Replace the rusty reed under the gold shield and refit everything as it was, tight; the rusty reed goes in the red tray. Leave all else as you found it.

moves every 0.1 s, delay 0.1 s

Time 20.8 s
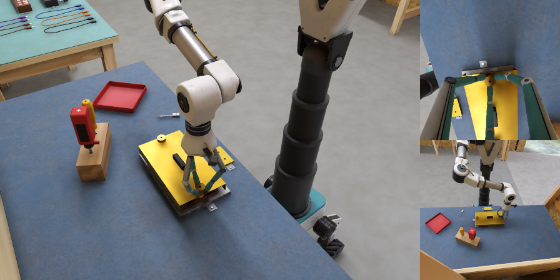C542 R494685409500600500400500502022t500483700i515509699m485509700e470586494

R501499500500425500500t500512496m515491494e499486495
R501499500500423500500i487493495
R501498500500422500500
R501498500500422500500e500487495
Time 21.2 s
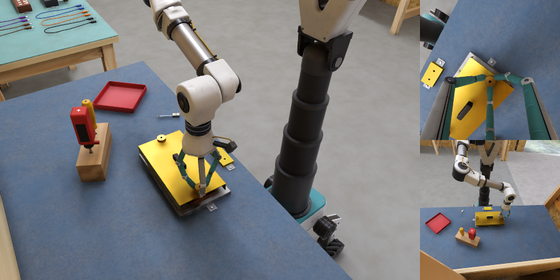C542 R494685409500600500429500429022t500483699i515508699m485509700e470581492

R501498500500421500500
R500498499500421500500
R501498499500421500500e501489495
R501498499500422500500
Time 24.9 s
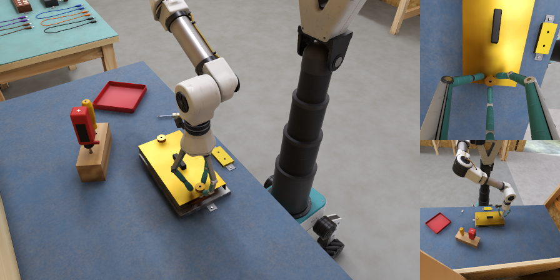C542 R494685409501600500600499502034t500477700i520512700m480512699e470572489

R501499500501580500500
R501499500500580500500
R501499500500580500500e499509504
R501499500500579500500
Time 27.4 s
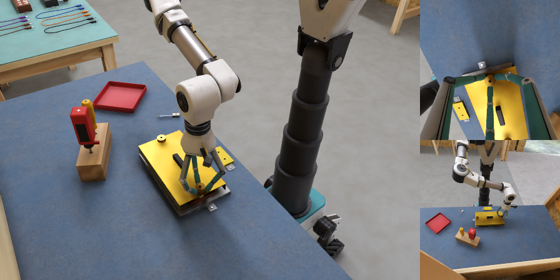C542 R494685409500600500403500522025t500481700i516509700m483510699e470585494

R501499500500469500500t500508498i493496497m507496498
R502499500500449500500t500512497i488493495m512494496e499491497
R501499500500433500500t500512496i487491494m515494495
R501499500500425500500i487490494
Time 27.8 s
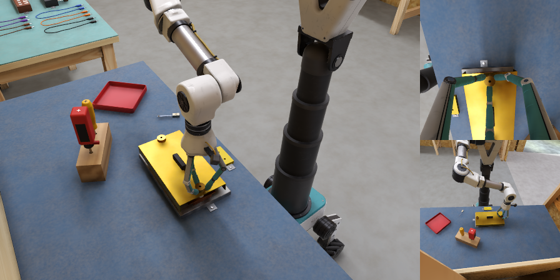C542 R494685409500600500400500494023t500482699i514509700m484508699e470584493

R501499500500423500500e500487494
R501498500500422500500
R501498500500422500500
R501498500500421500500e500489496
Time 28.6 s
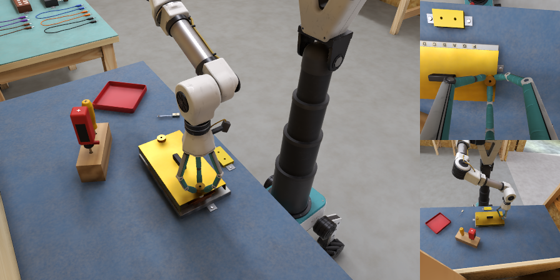C542 R494685409500600500519500402022t500483699i515509699m485508699e470576491

R501498500500422500500e501491496
R501498500500421500500
R502498500500421500500
R502499500500421500500e501492497
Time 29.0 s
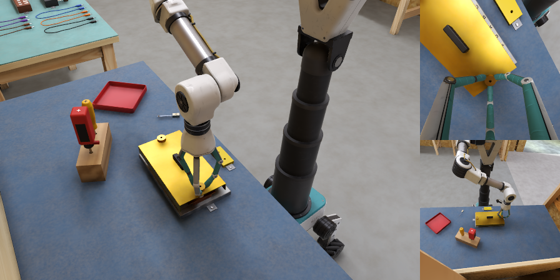C542 R494685409500600500587500451022t500483699i515509700m485509699e470573489

R502499500500421500500
R502498500500422501500e502491495
R502498500500422501500
R501498500500422500500
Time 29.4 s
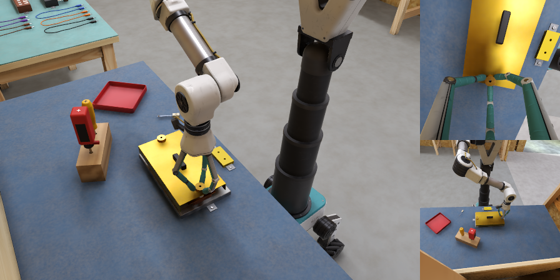C542 R494685409501600500594499535022t500483699i515509700m485509699e470571488

R501499500500421500500e501494498
R501498500500421500500
R501498500500421500500e501492498
R501498500500426500500t500510498i485490494m514494495
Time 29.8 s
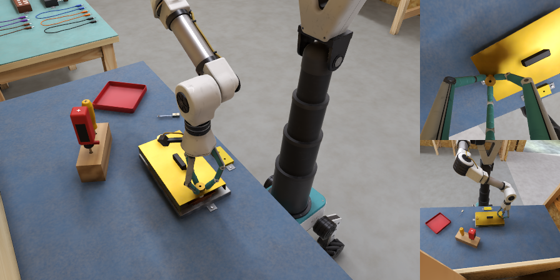C542 R494685409500600500534500594022t500483699i515509700m485509699e471569487

R501498500500446500500
R501499500500469500500
hold
hold
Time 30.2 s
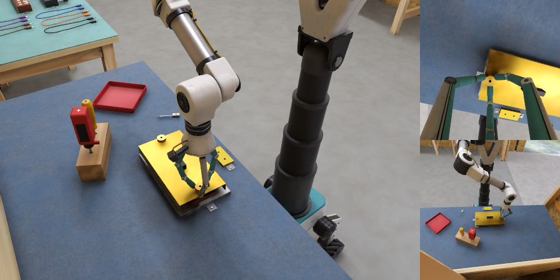C542 R494685409500600501469500595022t500483700i515509700m485509699e471568486

hold
hold
R501499500500505500500t500505498i493495497m507497497
R501499500500513500500t500501500i500500501m500500501
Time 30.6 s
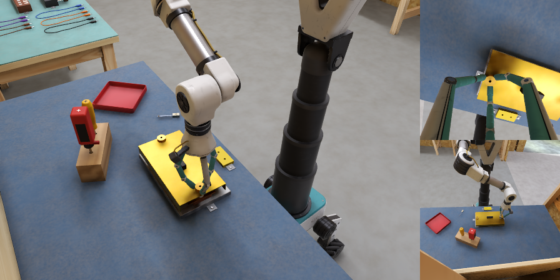C542 R494685409500600501466500594022t500483700i515509700m485509699e471568486

R501499500500533500500t500499500i501500500m499500500e499501502
R501499500500554501500t500498500i501501500m499500500
R501499500500569501500i501501499m498501499e499504502
R502499500500576500500t500498500i502502500m498501500
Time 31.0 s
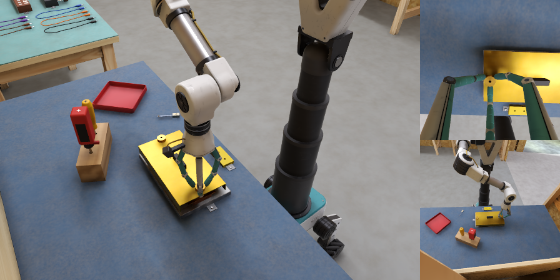C542 R494685409500600500504500600026t500481700i517509700m483510700e471568487

R502499500500578500500t500496500i503502500m496502500e499504502
R502499500500579500500m498501500
R501498500500580500500m499500500
R502499500500580500500e499507503
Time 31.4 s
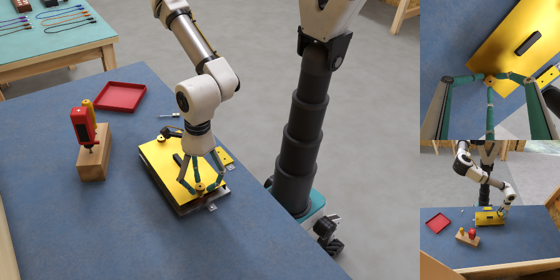C542 R494684409500600500578500562034t500477700i520512700m480512699e470569488

R501499500500580500500
R502499500500579500500
R502499500500579500500e499508503
R501499500500579500500
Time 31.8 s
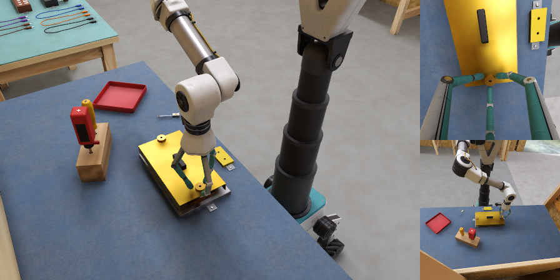C542 R494684409500600500598499479034t500477700i520512700m480512699e470572489

R501499500500580500500
R502499500500580500500e499509504
R502499500500580500500
R501499500500579500500e500509502
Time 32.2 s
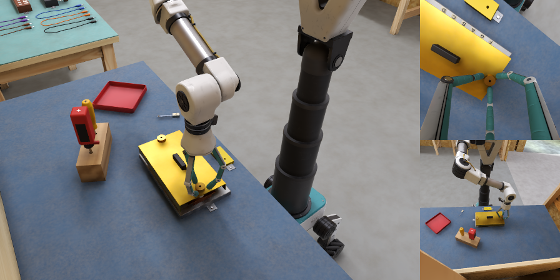C542 R494684409500600500537500407034t500477700i520512700m480512699e470575490

R501499500500579500500
R501499500500579500500e500510503
R501499500500580500500
R502499499500580500500e500511505
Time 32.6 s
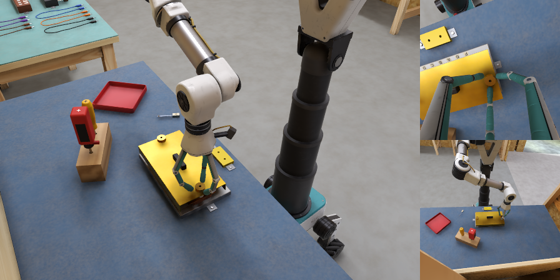C542 R494684409500600500462500408034t500477700i520512700m480512699e470578491

R502500500500580500500
R502499500500579500500e501512503
R501499500500579500500
R501499500500575500500
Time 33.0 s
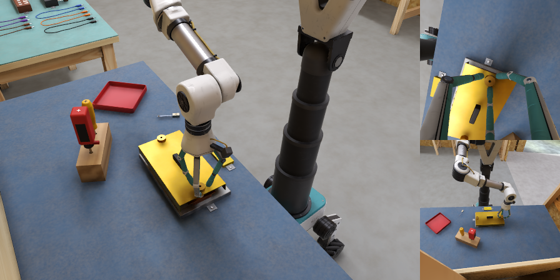C542 R494684409500600500402500481034t500477700i520512700m480512699e470582493

R501499500500555500500e500509505
R501499500500532500500
R501499500
hold
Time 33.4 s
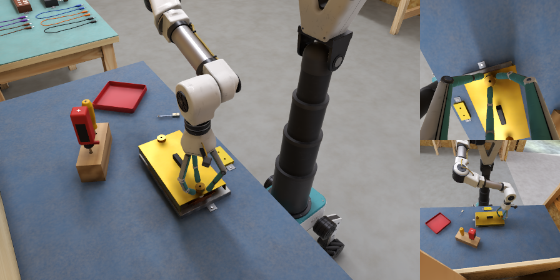C542 R494684409500600500404500528034t500477700i520512700m480512699e470585494

hold
hold
R501499500500497500500t500505500i495497500m504498500
R501499500500494500500
R501499500500491500500t500505500i495497500m504497500
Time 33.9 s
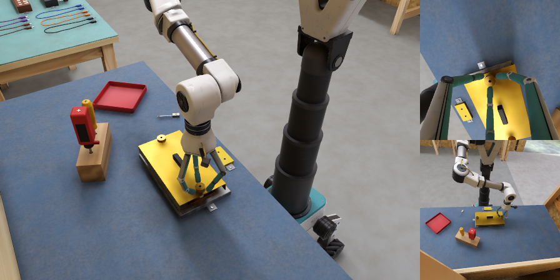C542 R494685409500600500404500528028t500480700i517510700m482511699e470585494

R501499500500491501500t500505500i495497500m504497500
R502499500500490501500t500502499i498499499m501499499
R502499500500487500500t500506498i493495497m507497498
R502499500500469500500t500510497i488492495m512494496
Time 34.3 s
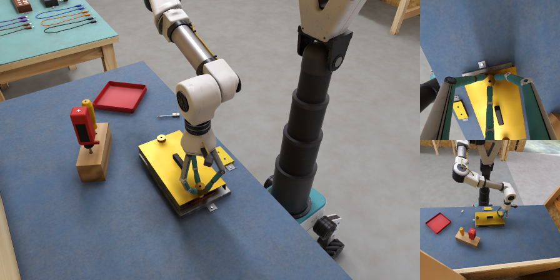C542 R494684409500600500402500520024t500482700i515509700m483509700e470584494

R501499500500449500500t500511496i486490494m515493495e499490497
R501498500500433500500t500511496
R501498500500425500500
R501498500500423500500i487490495e499485496
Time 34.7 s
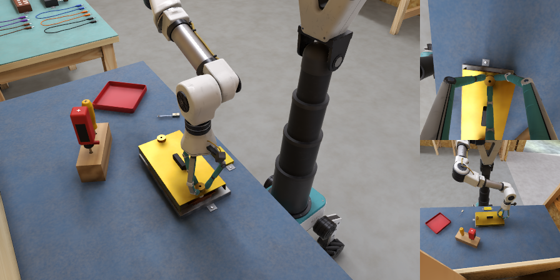C542 R494685409500600500406500465022t500483699i514509699m485509699e470581493

R501498500500422500500
R501498500500422500500
R501498500500421500500e500488496
R501498500500421500500
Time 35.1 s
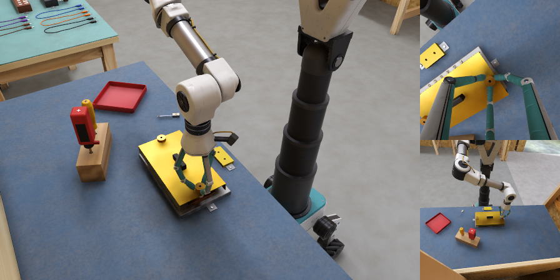C542 R494685409500600500465500406022t500483699i514509700m485509699e470577491

R501498500500421500500
R501498500500422501500e501490495
R501498500500422500500i487489494m513493495
R501498500500422500500e501489496
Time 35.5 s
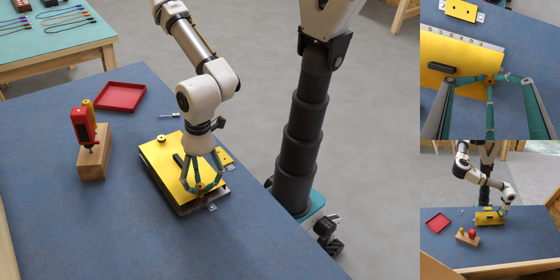C542 R494685409500600500549500413022t500483699i514509700m485509699e470574490

R501498500500421500500
R501498499500421500500
R501498499500421500500e502492495
R501498500500422500500
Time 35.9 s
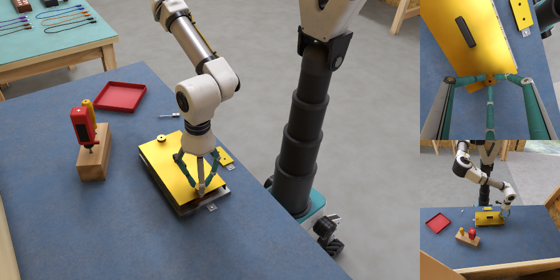C542 R494684409501600500596499471022t500483699i515509700m485509699e470572489

R501498500499422501500
R501498499499422500500e501493497
R501498499499421500500
R501498499500421500500
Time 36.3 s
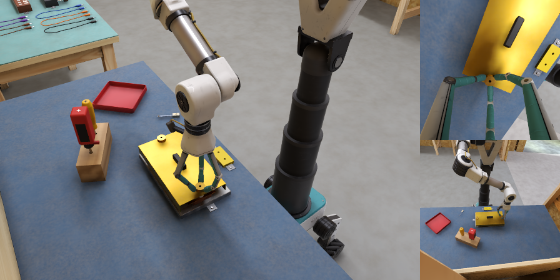C542 R494684409500600500585500553022t500483699i515509700m485509699e470570488

R501498499500421501500e502494496
R501498499500422501500
R501498500500426500500t500510497m512491495e502493496
R502498500500446500500
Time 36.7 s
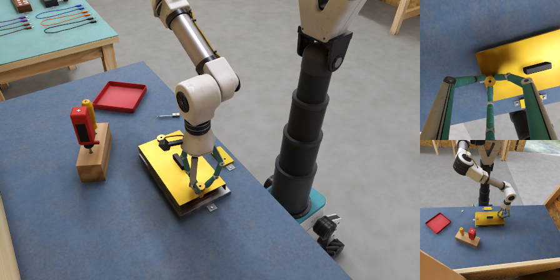C542 R494684409500600500514500599022t500483699i514509699m485510699e471568487

R502498500500469500500
hold
hold
Ri488488495m514493495
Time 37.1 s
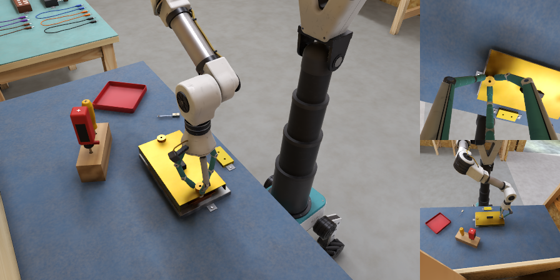C542 R494684409500600501467499594022t500483699i514509699m485509699e471567486

hold
R502498499500502500500t500505499i494494498m507496498
R501498499500507500500t500499500i499500500m500499500
R501498499500522500500i500501500m499500500
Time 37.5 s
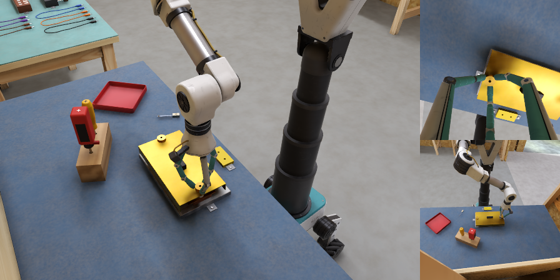C542 R494684409500600501467499594022t500483699i515509700m485509699e471567486

R501498500500543500500t500498500i501501500m498500500
R502499500500562500500t500498500i501501500e498505504
R502500501500573500500t500497500i502501499m498500499
R502500500500578500500e499504502
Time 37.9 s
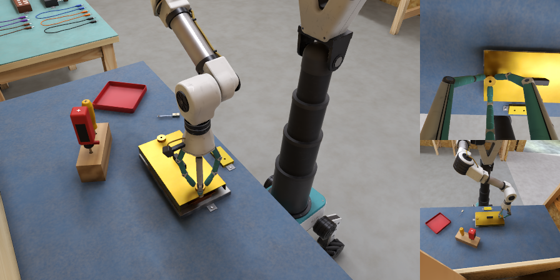C542 R494684409500600500514500599028t500480699i517511700m482510700e471568487

R501499500500579500500
R501499500500580501500i502501500
R501499500500580500500t500499500e499507502
R501499501500580500500
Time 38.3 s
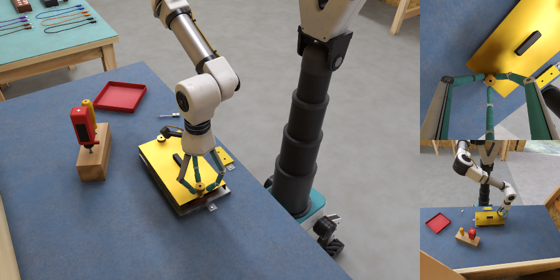C542 R494684409501600500578500562031t500478699i518511699m481511699e470569488

R501499500500579500500i501500500
R502499500500579500500t500499500e499508503
R502499500500579500500m499501500
R501499500500580500500e499507503
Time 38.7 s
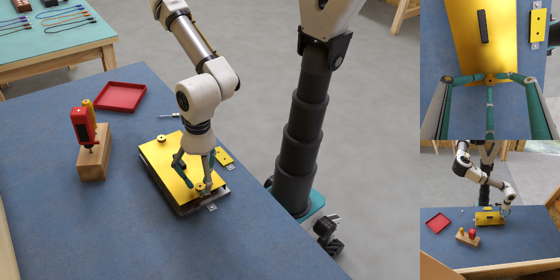C542 R494684409500600500598500480033t500477699i520512699m481511699e470572489

R501499500500580500500
R502499500500580500500
R502499500500579500500e499510505
R501499500500579500500
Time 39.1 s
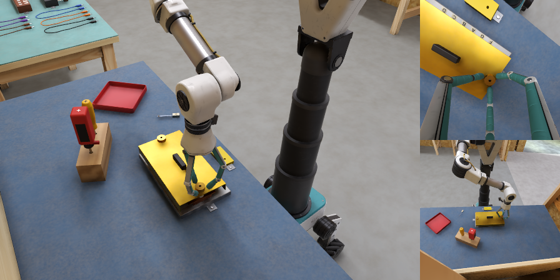C542 R494684409500600500546500411034t500477699i520512699m480512699e470574490

R501499500500579500500e500509503
R501500500500580500500
R501499500500580500500e500509503
R502499500500580500500
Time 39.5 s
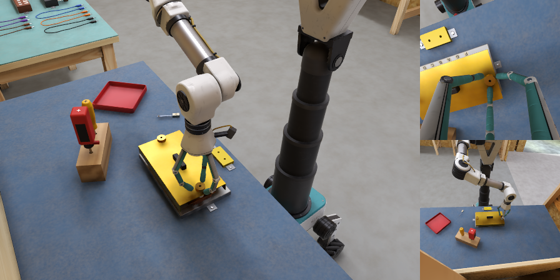C542 R494684409500600500462500408034t500477699i520512699m480512699e470578491

R502499500500579500500
R502499500500579500500e500513506
R501499500500579500500
R501499500500567500500
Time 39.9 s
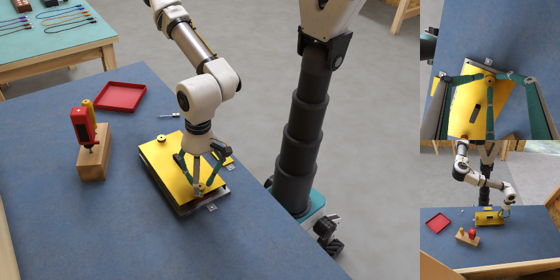C542 R494684409500600500404500471034t500477699i520512699m480512699e470582493

R501499500500543500500
R501499500500521500500
R501499500
hold
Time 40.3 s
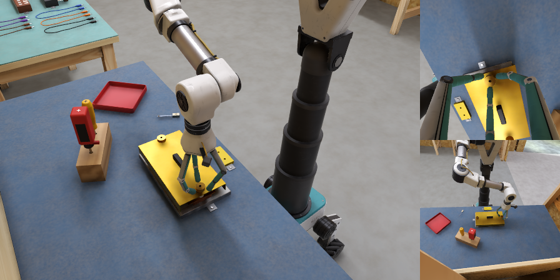C542 R494684409500600500404500529034t500477699i520512699m480512699e470585494

hold
R502499500500497501500t500502500i498499500m501499500
R502499500500494501500t500504500i496498500m503498500e500496498
R502499500500492501500i496498500
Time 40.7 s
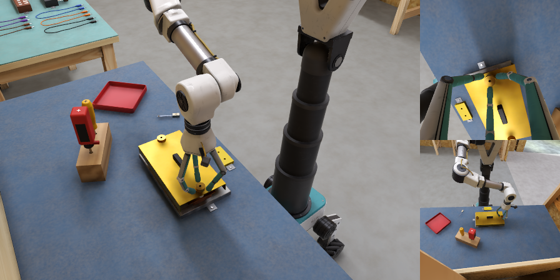C542 R494684409500600500404500528030t500479699i518511699m481511699e470585494

R501499500500491500500t500504500i496498500m503498500
R501499500500490500500t500504500i496497500m503498500
R501499500500487500500t500500501i501500500
R501499500500469500500t500501500i499499500m500501500
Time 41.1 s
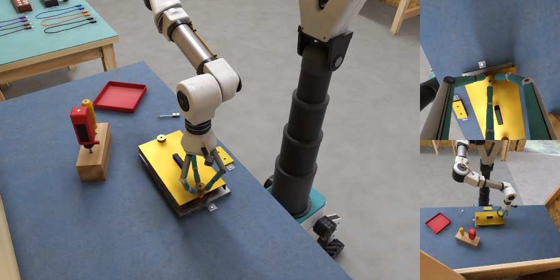C542 R494684409500600500402500519025t500481700i515510700m483509699e470584493

R502499500500449500500t500506498i494496498m505498499e499491497
R502499500500433500500t500509497i489493496m509496497
R501499500500425500500t500507497i492495497m508496497e499486496
R501499500500423500500t500508498i492494497m509496497
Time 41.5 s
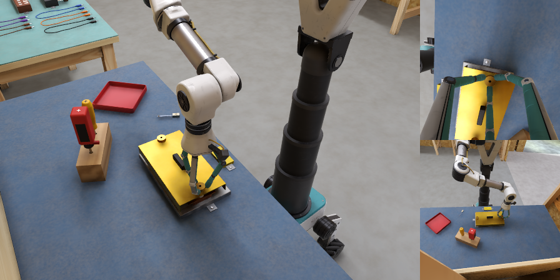C542 R494684409500600500410500456023t500482699i514509699m484508699e469581492

R501498500500422500500
R501498500500422500500e500489496
R501498500500421500500i492493497
R501499499500421500500e501486494
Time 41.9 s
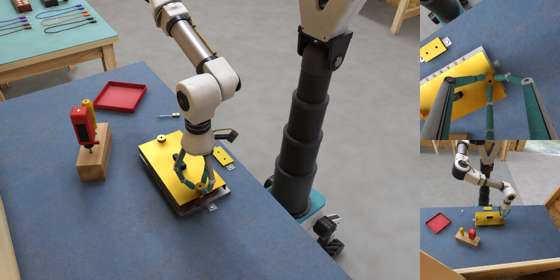C542 R494684409500600500465500406023t500482699i514509699m484508699e469578492

R501498499500421500500t500509497i490492496m510496497
R501498499500421501500t500507498i492493497m509497498
R501498499500422500500t500508497m510497497e501490496
R501499500500422500500t500509497i489492496m511497497
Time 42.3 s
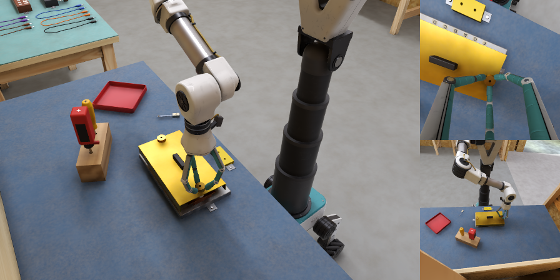C542 R494684409500600500549500413022t500482699i515509699m484508699e470574490

R501499500500422500500t500511496i488492495m512495496
R501498500500421500500t500507498i491493496m508497497e501493497
R502498500500421500500
R502498499500421500500i491493497e502491496
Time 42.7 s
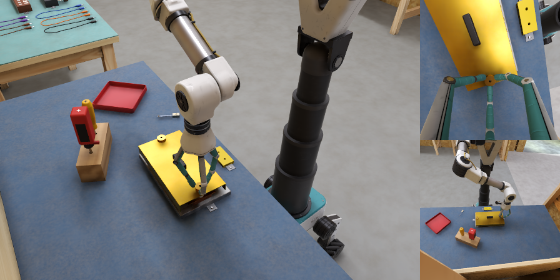C542 R494684409501600500598499481022t500483699i515509699m485509699e470572489

R502498499500422500500
R502498500499422500500
R502499500499422500500e501493497
R501498500499421500500
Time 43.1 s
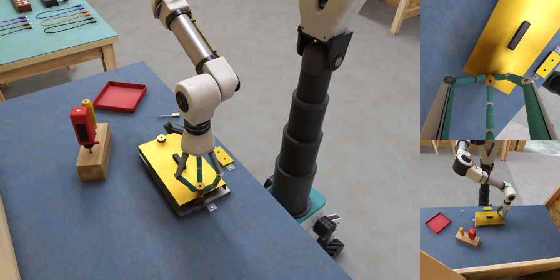C542 R494684409501600500578499562023t500483699i515509699m485509699e470570488

R501498500500421501500
R501498500500421501500t500508498i489492496m509495497e501494498
R502499500500425500500t500509497i487492495m510494496
R501499500500446500500t500510497i486491495m512493496
